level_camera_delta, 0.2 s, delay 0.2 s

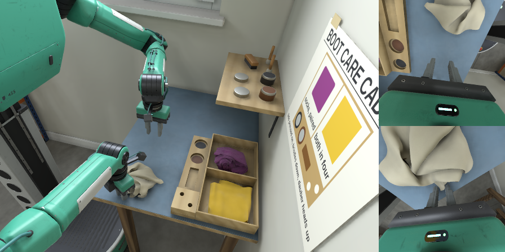R -188 717 426, 0 100 -1, 76 -1 -65, 18. L -94 596 626, 0 100 0, -97 0 23, 34. Base. Camera 731, 5 66 75, 100 -7 0

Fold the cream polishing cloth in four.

R500502500500500500494 L500500500 B500500500
